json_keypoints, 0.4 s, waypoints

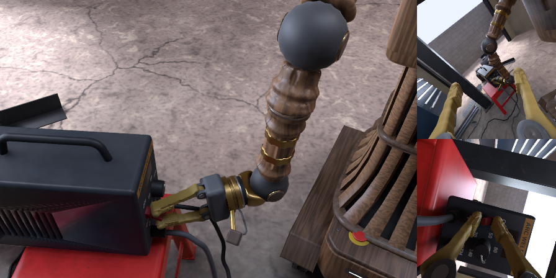R 495 -412 395, 70 -70 -13, 6 -12 99, 22. L 361 74 718, 0 -100 -7, -91 3 -41, 100. Camera 818 -117 1000, -62 -37 -69, -51 86 -1
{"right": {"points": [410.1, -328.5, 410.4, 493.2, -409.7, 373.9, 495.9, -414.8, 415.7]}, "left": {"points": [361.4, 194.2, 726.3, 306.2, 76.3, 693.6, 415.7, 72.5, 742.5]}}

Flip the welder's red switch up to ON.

{"right": {"points": [409.3, -327.9, 410.4, 493.1, -410.2, 383.9, 494.4, -412.8, 403.7]}, "left": {"points": [361.5, 194.1, 726.2, 306.3, 76.2, 693.5, 415.7, 72.4, 742.5]}}
